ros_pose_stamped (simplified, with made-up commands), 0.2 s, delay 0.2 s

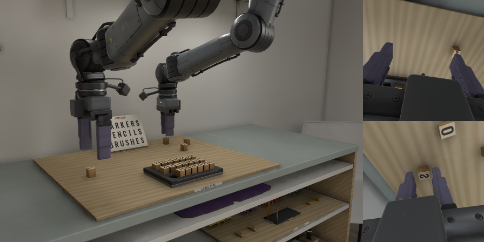R 473 -152 55, 0 0 -100, -98 20 0, 29. L 220 226 104, 0 0 -100, 100 0 0, 94. Base. Camera -478 503 296, 79 -59 -17, -60 -80 0
right_pose: {position: {x: 0.4727, y: -0.1520, z: 0.0555}, orientation: {x: 0.633, y: -0.775, z: 0.001, w: 0.000}}
right_gripper: {position: 0.0289}
left_pose: {position: {x: 0.2199, y: 0.2257, z: 0.1044}, orientation: {x: 0.706, y: 0.709, z: 0.001, w: 0.001}}
left_gripper: {position: 0.0940}
base: {forward: 0.0000, left: 0.0000, turn_left: 0.000}

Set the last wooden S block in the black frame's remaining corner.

right_pose: {position: {x: 0.4727, y: -0.1518, z: 0.0369}, orientation: {x: 0.633, y: -0.775, z: 0.001, w: 0.000}}
left_pose: {position: {x: 0.2200, y: 0.2257, z: 0.1044}, orientation: {x: 0.706, y: 0.709, z: 0.001, w: 0.001}}
base: {forward: -0.0001, left: 0.0001, turn_left: 0.000}
